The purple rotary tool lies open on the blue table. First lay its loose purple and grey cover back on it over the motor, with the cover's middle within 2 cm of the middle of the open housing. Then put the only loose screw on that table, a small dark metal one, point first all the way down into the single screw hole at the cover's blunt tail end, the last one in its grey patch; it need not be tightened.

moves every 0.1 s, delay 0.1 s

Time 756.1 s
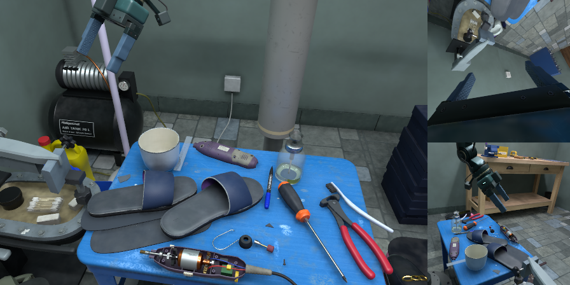C539 R442569404452574453568497427110

hold
R502502501503496502500
R506505502507489505497
R511509503512482508500
R515511504516476511496
R516512504517473512500
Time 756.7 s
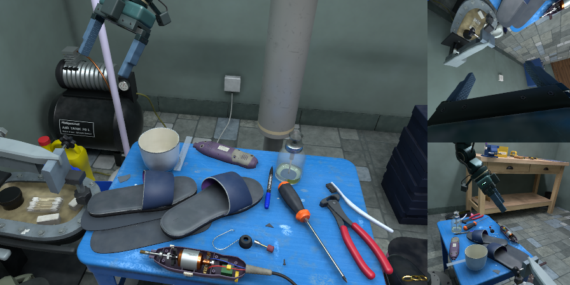C539 R446573406455577454583517447106

R516512504517472512500
R516513504517471513500
R516513505517471513496
R516513505517471512500
R516512504516471511500
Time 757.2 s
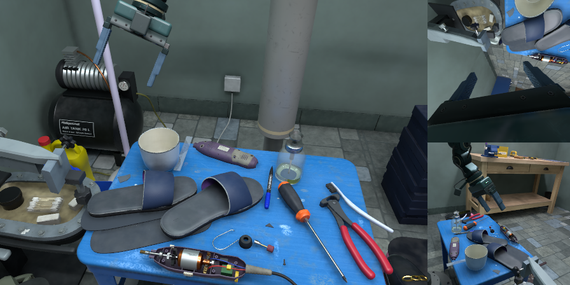C539 R454579408460581457590544500102

R516513504516470511500
R516513505515470511497
R516512505515469511500
R516512505515469511500
R516512504514469510500
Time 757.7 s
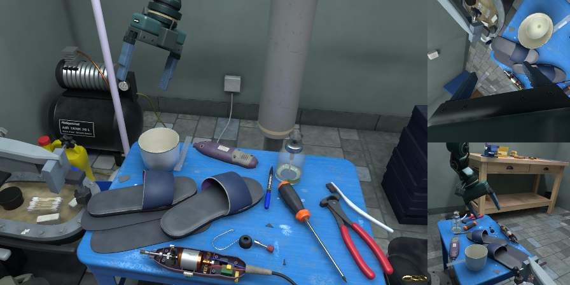C539 R464586410467586461557551565099

R516512504513469510496
R516513505513469510500
R516513505513468510500
R516512505513468509500
R516512505512468509497
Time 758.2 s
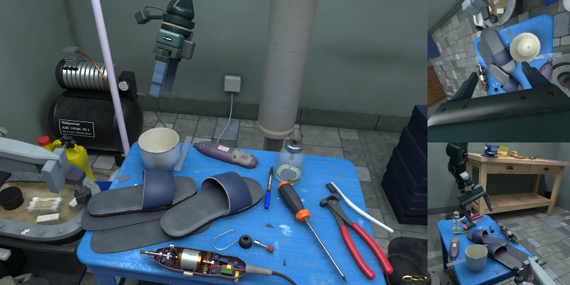C539 R472593413473589464506539592095

R516512505512467509500
R516512505512467508500
R515512504511467508500
R516512504511467508496
R516512505510467508500
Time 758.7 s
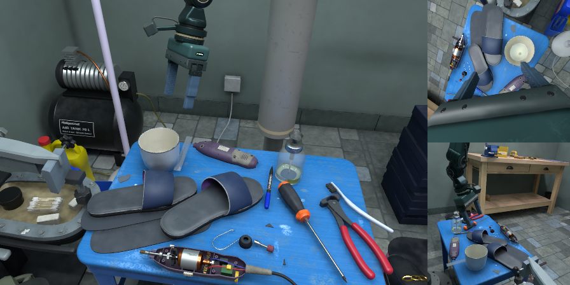C539 R480599415479593469445514582088

R515512505510467507500
R516512505510466507500
R515512505509466506497
R516512505509466506500
R516512504509466506500
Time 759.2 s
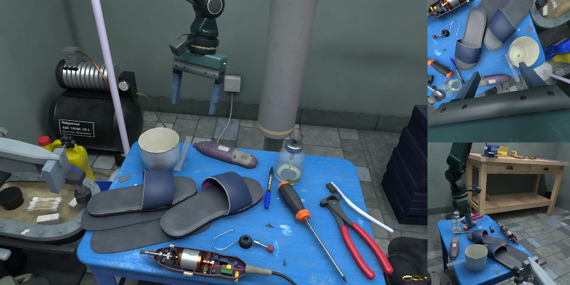C539 R489606418484596475406493533085

R516512505509466505500
R515511505508466505496
R515511505508465505500
R515512505508465504500
R515513505507466503500
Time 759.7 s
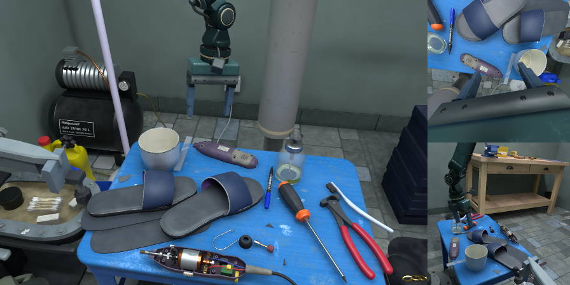C539 R497612420489598482407484467081

R516513505506466503500
R516515505506468503500
R516519505506469502497
R517527505505473502500
R516535505503482501500
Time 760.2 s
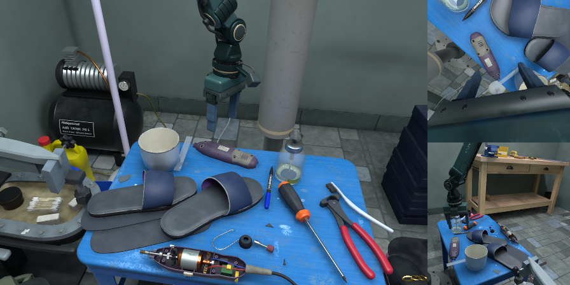C539 R506621423494599488444487418081

R514535504501491500500
R510528503500497500500
R506517502
hold
R500501499
